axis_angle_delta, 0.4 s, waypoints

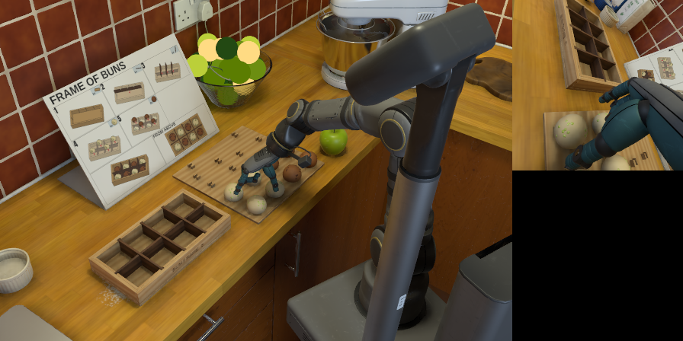R 415 118 71, 0 0 -100, 40 92 0, 56, tips 12 -6 104, 13 87 105, 5 37 62. Base. Camera -422 614 927, 67 -39 -63, -51 -86 0

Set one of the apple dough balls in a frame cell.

position: -0.1 0.0 -3.6; rotation: -0.89 0.46 0.00 0.5; gripper: 4.0; thumb: 0.0 1.1 0.0; index: 0.0 -1.1 0.1; middle: 0.0 -0.1 0.1
base: 0.0 0.0 0.0
